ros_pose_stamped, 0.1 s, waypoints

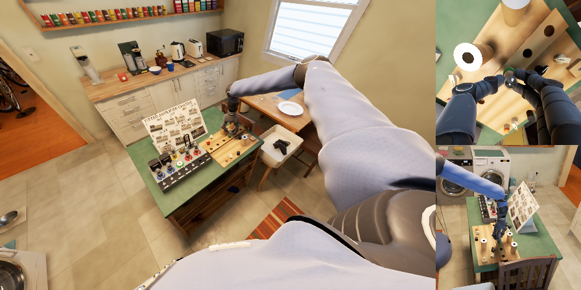R 915 -354 921, 0 0 -100, -45 -89 0, 15, tips 0 -18 175, 15 19 178, -15 18 177. Base. Head -17 49. Camera 150 -14 1724, 62 -20 -76, -29 -96 1
pose: {position: {x: 0.9153, y: -0.3544, z: 0.9214}, orientation: {x: -0.973, y: 0.232, z: 0.000, w: 0.001}}
gripper: {position: 0.0145}
thumb: {thumb_x: 0.0000, thumb_y: -0.0183, thumb_z: 0.1753}
index: {index_x: 0.0152, index_y: 0.0190, index_z: 0.1780}
middle: {middle_x: -0.0152, middle_y: 0.0185, middle_z: 0.1774}
base: {forward: 0.0000, left: 0.0000, turn_left: 0.000}
head: {pan: -0.294, tilt: 0.847}

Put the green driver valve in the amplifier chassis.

pose: {position: {x: 0.9154, y: -0.3515, z: 0.9834}, orientation: {x: -0.973, y: 0.232, z: 0.004, w: 0.002}}
gripper: {position: 0.0010}
thumb: {thumb_x: 0.0000, thumb_y: 0.0096, thumb_z: 0.1605}
index: {index_x: 0.0152, index_y: -0.0060, index_z: 0.1670}
middle: {middle_x: -0.0152, middle_y: -0.0044, middle_z: 0.1675}
base: {forward: 0.0000, left: 0.0001, turn_left: 0.000}
head: {pan: -0.290, tilt: 0.846}
